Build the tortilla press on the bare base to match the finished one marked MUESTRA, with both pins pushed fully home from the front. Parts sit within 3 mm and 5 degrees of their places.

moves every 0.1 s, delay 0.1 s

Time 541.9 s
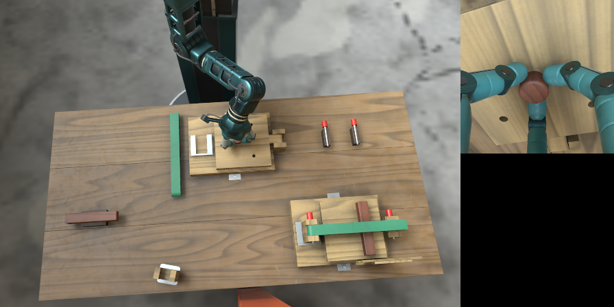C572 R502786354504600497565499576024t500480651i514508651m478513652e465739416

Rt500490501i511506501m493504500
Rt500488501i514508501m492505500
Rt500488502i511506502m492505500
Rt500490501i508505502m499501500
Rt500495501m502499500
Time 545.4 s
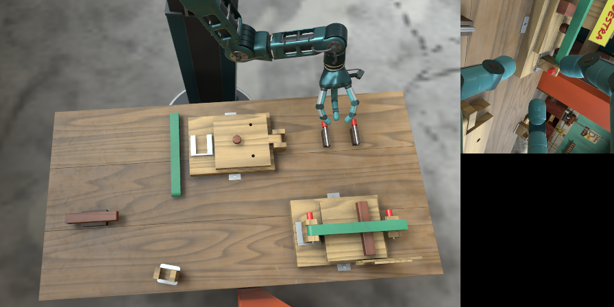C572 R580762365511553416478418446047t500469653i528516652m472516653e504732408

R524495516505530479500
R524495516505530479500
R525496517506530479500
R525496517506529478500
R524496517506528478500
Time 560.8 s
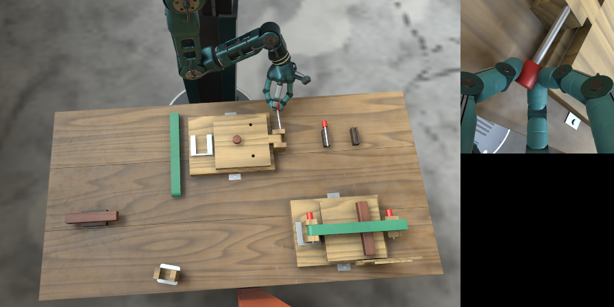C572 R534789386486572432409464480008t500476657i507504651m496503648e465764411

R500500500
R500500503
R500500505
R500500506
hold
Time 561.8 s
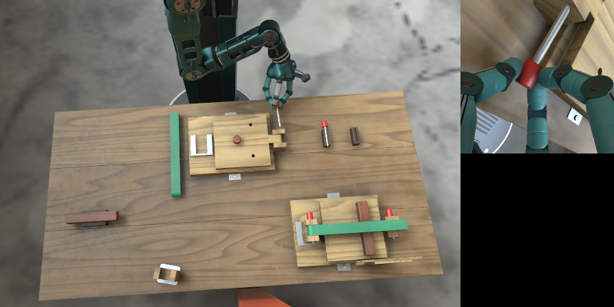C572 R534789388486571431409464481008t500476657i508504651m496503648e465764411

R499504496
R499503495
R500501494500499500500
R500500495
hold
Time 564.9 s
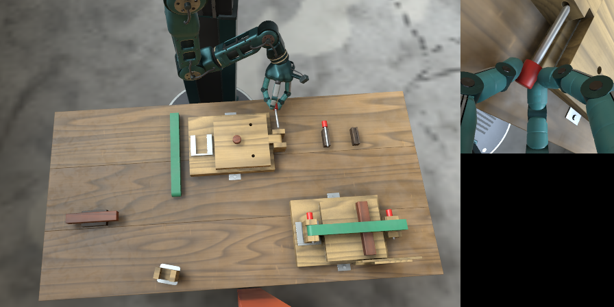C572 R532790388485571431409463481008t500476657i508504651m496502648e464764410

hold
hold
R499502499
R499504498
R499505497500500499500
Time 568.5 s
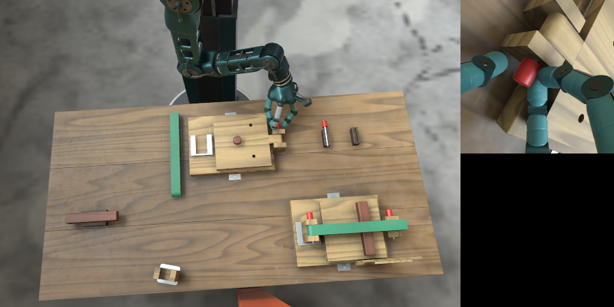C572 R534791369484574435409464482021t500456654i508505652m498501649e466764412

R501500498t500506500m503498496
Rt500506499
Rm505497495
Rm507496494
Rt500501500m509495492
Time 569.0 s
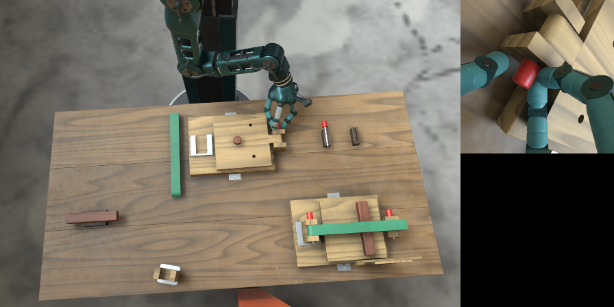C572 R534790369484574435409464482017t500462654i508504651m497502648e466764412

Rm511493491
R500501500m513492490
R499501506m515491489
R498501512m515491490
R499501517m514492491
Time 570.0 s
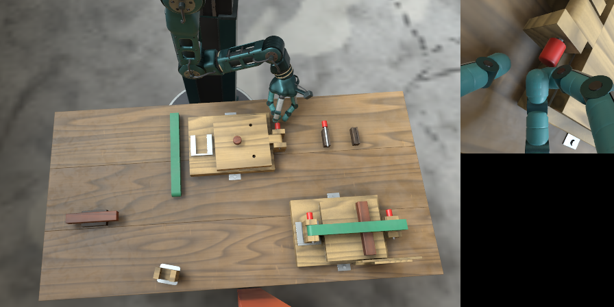C572 R536793376484574435409464482020t500464653i507504651m509495639e467764412

R502501493m490506508
R501500494
R500500496
R500500496
hold
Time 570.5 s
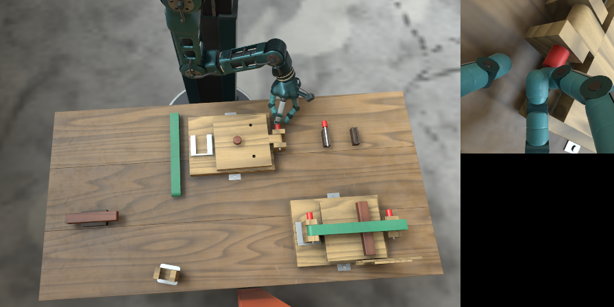C572 R537793375484574435409464481019t500465653i507504651m509495639e467764412

hold
R501492505
R501482508499499501500
R498471492497496504500
R494463468494493508500
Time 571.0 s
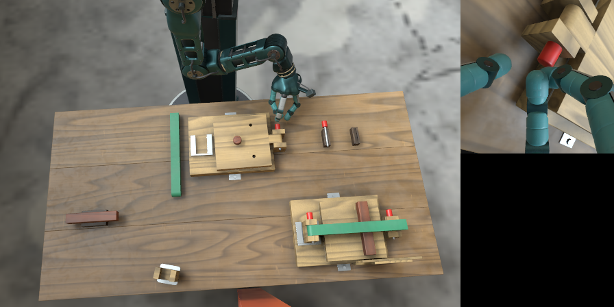C572 R537786374484573433410462480020t500465653i508504651m509495639e469764411

R487463453492492511500
R481469447492491514500
R474477446493490518500
R468483446494489521500
R462490447496490523500
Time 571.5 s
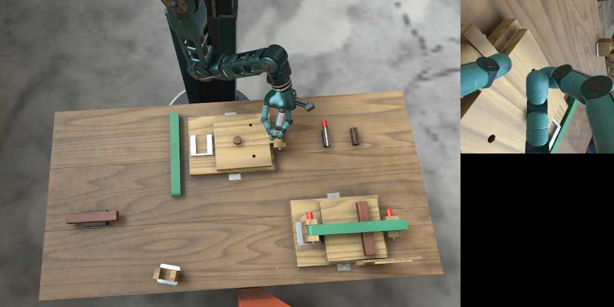C572 R526771347479558422428437472020t500465653i508504652m509495639e475763409

R457495449497490524500
R454500452499490525500
R452503455501490525500
R449505457502491525500
R447506460504491525500
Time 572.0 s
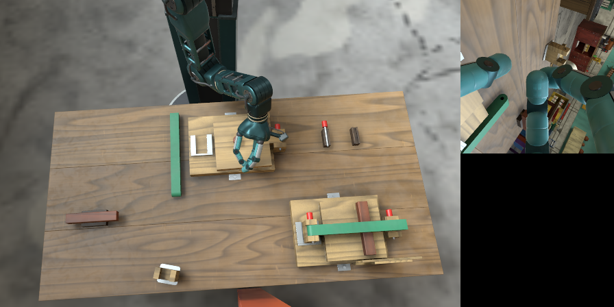C572 R502770322472546416467413463020t500465653i508504652m509495639e475763405

R445507463507491525500
R444507466509492525500
R442507468511492526500
R440508471513491526500
R439508475516491525500
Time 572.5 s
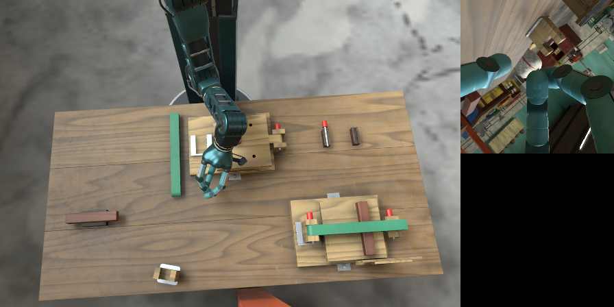C572 R473774303465545418514416447020t500465653i508505652m509495639e475762397

R437507478519492524500
R436506481522492524500
R435505484525492524500
R435504487528492523500
R435503490530492522500
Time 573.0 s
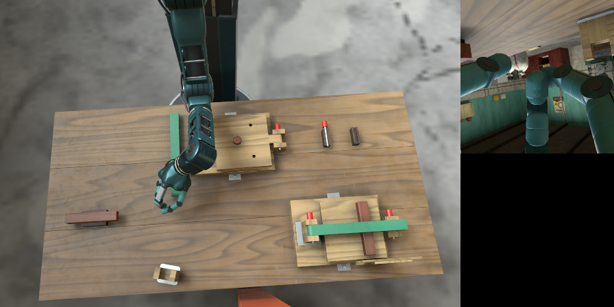C572 R439777294455559433553457427020t500465653i508505652m508495639e471758382

R435501493532491520500
R437500496533491518500
R440498498533490516500
R442497500534489515500
R445497502534489514500
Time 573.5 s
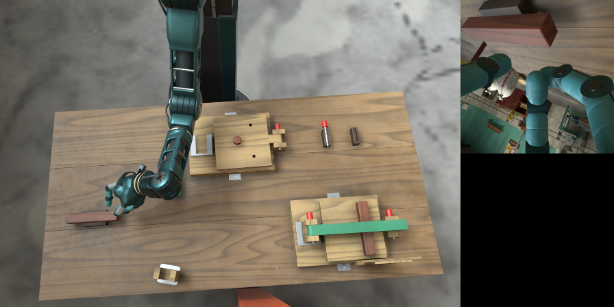C572 R406777292443574463571520432020t500465653i508505652m508495639e462750366

R450497502532490512500
R462497502526492509500
R474497501518495506500
R487499500509497503500
hold
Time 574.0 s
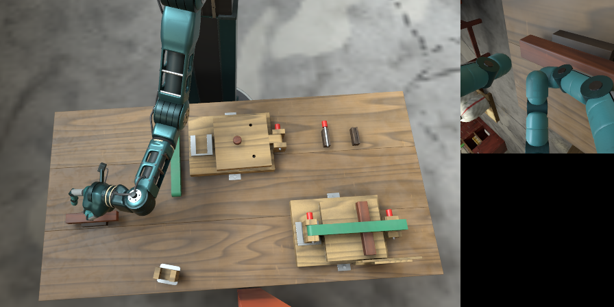C572 R388776293436576486572553455020t500465653i508505652m508495639e455744358

hold
hold
hold
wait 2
R501500499
hold
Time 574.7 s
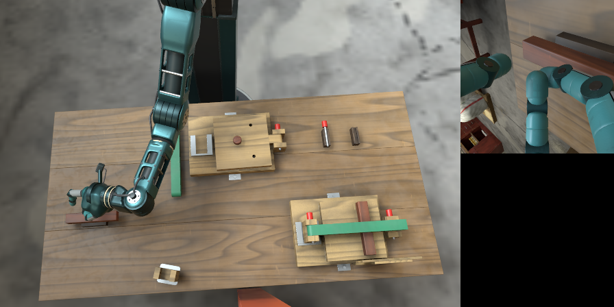C572 R388776293436575486572553456020t500465653i508505652m508495639e455743357

hold
hold
Rt500516501i496498498m482511512
Rt500513503m486508507
Rt500515502m486508508
Rt500516498m486508506
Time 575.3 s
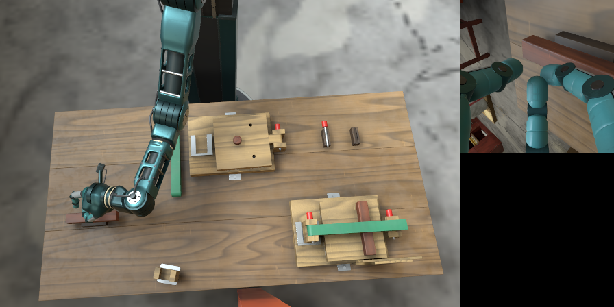C572 R389776293436575486572553456008t500478655i509505652m496502647e455743357

Rm485509505
Rm486508504
Rm485508503
Rm485509502
Rm485509501
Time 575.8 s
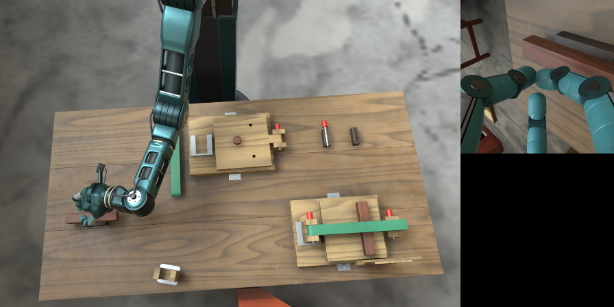C572 R389776293436575486572553456013t500490653i505503650m475514653e455743357

Rm485509500
Rm486508499
hold
R500502501m495503500
R500512502500499501500
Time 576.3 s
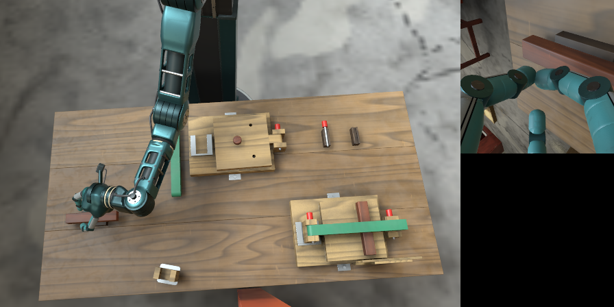C572 R389777293436575486572553456027t500490653i505503650m457525652e455743357

R500523504
R500530504
R500530503
R500525502
R500518501
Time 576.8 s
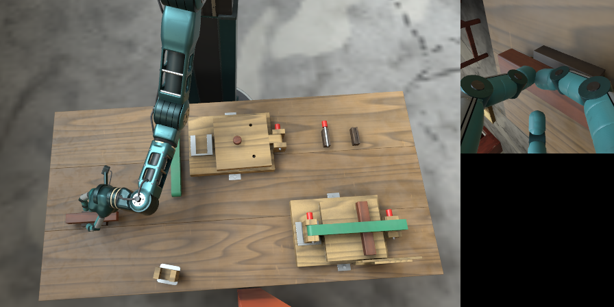C572 R388790295435575485572554456028t500490653i505503650m456525653e455744358

R500509499
R500503498
hold
hold
hold
Rm516491500
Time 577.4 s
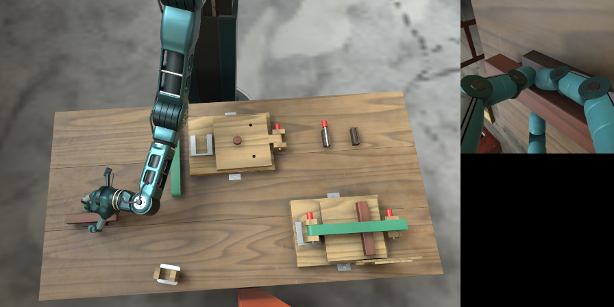C572 R388792294435575485572554456028t500490653i505503650m456525653e455742357

Rm509495504
Rm514492501
Rm515491499
Ri498499499m518489496
Ri496498499
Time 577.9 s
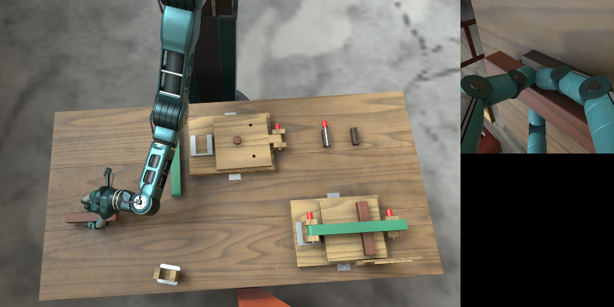C572 R388792294435575485572554456020t500490653i506504651m467519656e455742357

Rt500503499i494497498
Rt500505498i492495496
R500501500t500506498i491495495
Rt500507497i489494493
Rt500504499i488493492
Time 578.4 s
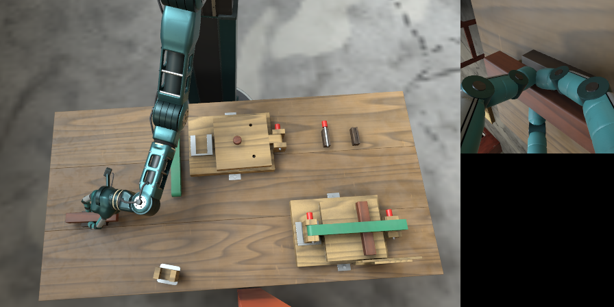C572 R389792294435575485572554456019t500491653i505503651m467519656e455742357

hold
R500499500
R500490500
R502479500
R510470500500499501500
R523470502500497501500
R541480504501495501500
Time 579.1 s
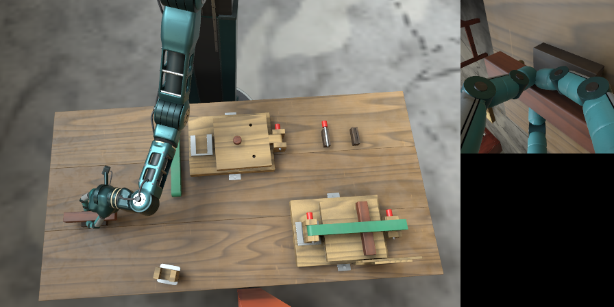C572 R391783294435575485572554457019t500491654i505503651m467519656e458746361

R555492506501493501500
R562497508500491502500
R563498510500490502500
R562497512500489501500
R561496514500488500500
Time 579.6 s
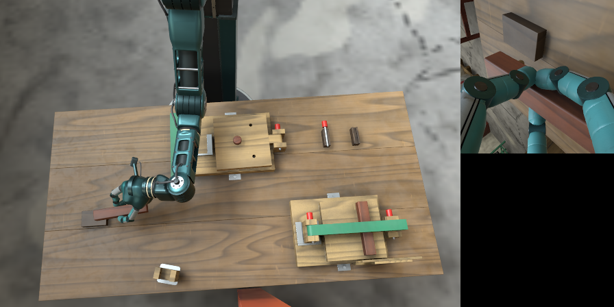C572 R421779299436573475577556469019t500491654i505503651m467519656e471755375

R560495516499487500500
R560494518499485500500
R560493520499484500500
R559492522499482500500
R557491525499481500500
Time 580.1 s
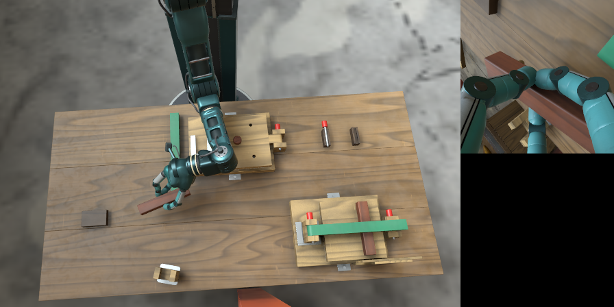C572 R453776308445573458582556489019t500491654i505503651m467519656e477761392

R555491527499479499500
R554491530498478499500
R553492532498476499500
R551494535499474499500
R549496538500472499500
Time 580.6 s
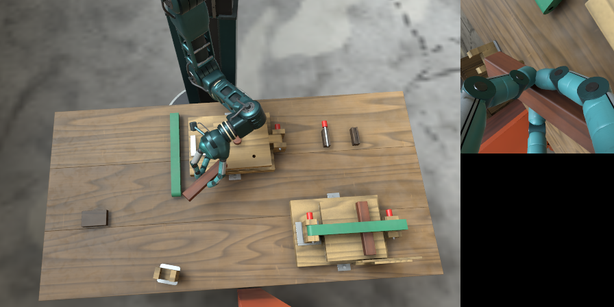C572 R481771324467571438581556520019t500491654i505503651m467519656e471764409

R546500541500470499500
R544505543501469499500
R538512544503468501500
R533517542504469502500
R524516533503475502500
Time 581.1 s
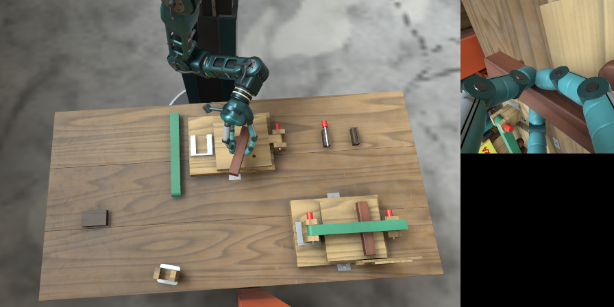C572 R504773346502573431558555560019t500491654i505503651m467519656e452762417

R516512522502483502500
R508507511502490501500
R504503503501496500500
hold
hold
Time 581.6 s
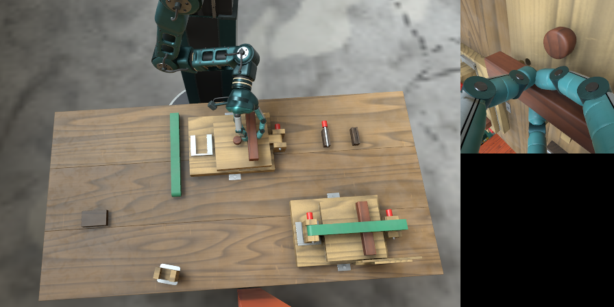C572 R510778355515575435542555573019t500491654i505503651m467519656e446760415

R501503500
R502506500500499500500
R502507500
R501507500
R501506500
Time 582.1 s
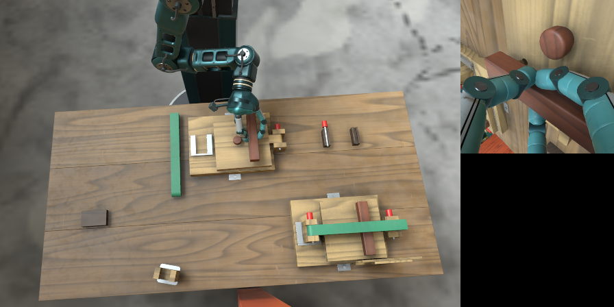C572 R511780354515575435541555573019t500491654i505503651m467519656e446760416

R500505500
hold
hold
hold
hold
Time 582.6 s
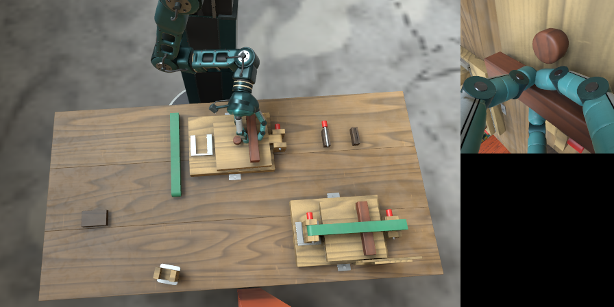C572 R511782355515575435541555573019t500491654i505503651m467519656e445760416

hold
R500499501
hold
R500499501
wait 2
R500503501
R500506501
R500507501
R500506500
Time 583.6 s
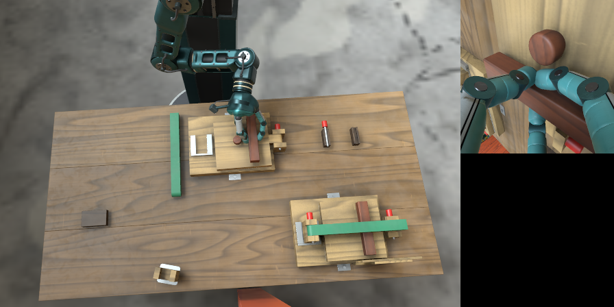C572 R511783355515575435541555573019t500491654i505503651m467519656e445760415

hold
R500501501
R500501501500500501500
hold
Rt500501499i499499499m493504500
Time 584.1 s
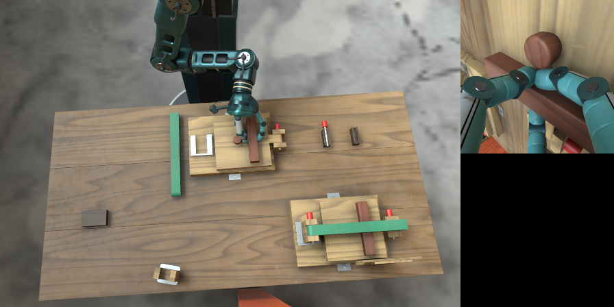C572 R511784355515574435541555572019t500491654i505503651m467519656e445760415

Ri498499498m483510500
Rt500501499i497498497m481511499
Ri498499498m488507498
Ri498499499m501500498
Rm506497498
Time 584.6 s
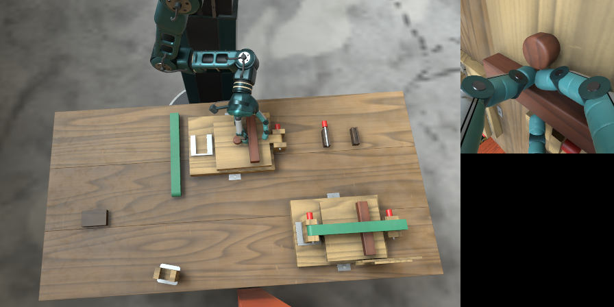C572 R511785355514575435541555573032t500490653i505503650m451529655e445760415

Rm506497498
Ri498499499
hold
hold
R499496499
R498490498
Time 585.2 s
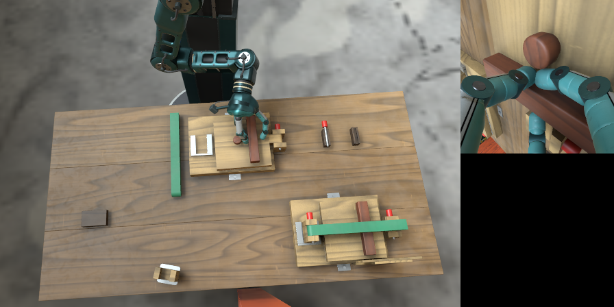C572 R511784355514575435541555573027t500490653i506503651m456525653e445760415

R499482498
R499478499
R500479500
R500483500
R500491500
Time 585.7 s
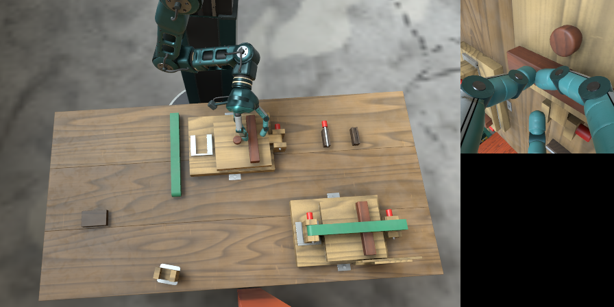C572 R510774354515575435541555573027t500490653i505503651m456525653e447761415

hold
hold
R496495491499505498500t500485499i516509502m522487500
R491489480498510495500t500480499i521512502m517490500
R486484466496517493500t500477500i523514502m508495500
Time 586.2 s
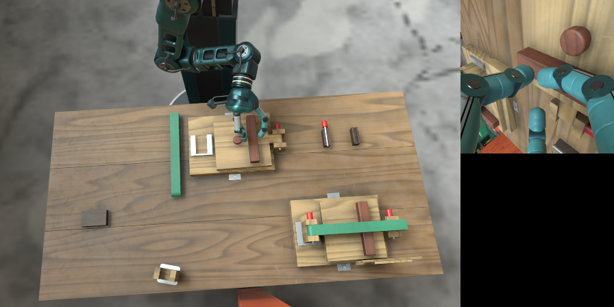C572 R508771350513574433548554569033t500479653i516509652m470517653e450761417

R482482456496521492500t500482500i518510501m496502499
R479485449496523491500
R477490446496523490500
R475495444496522490500m498501500
R474499443497520491500
